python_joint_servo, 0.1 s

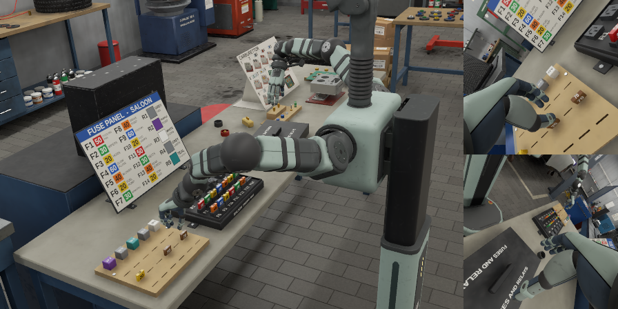R joints 123 40 11 45 4 -96 -125, 519 -426 196, 0 0 -100, -14 99 0, 81, tips 13 -10 103, 18 89 104, 3 90 105, -11 90 102. L joints 151 62 7 119 28 15 -49, 477 363 79, 3 0 -100, -100 -2 -3, 20, tips 12 -23 104, 20 -56 105, 5 -56 105, -8 -34 55. Torso joints 720. Base. Camera -356 1321 920, 48 -75 -44, -86 -51 -6
right.servo_j([2.153, 0.698, 0.200, 0.782, 0.066, -1.674, -2.180])
right.gripper.move(0.081)
right.move_thumb(0.013, -0.010, 0.103)
right.move_index(0.018, 0.089, 0.104)
right.move_middle(0.003, 0.090, 0.105)
right.move_ring(-0.011, 0.090, 0.102)
left.servo_j([2.643, 1.076, 0.126, 2.070, 0.497, 0.267, -0.858])
left.gripper.move(0.020)
left.move_thumb(0.012, -0.023, 0.104)
left.move_index(0.020, -0.056, 0.105)
left.move_middle(0.005, -0.056, 0.105)
left.move_ring(-0.008, -0.034, 0.055)
torso.move(0.720)
base.move(0.000, 0.000, 0.000)

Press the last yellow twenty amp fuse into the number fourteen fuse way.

right.servo_j([2.154, 0.697, 0.200, 0.780, 0.066, -1.676, -2.180])
left.servo_j([2.745, 1.165, 0.025, 1.931, 0.503, 0.135, -1.024])
left.move_index(0.020, -0.055, 0.106)
left.move_middle(0.005, -0.055, 0.106)
torso.move(0.719)
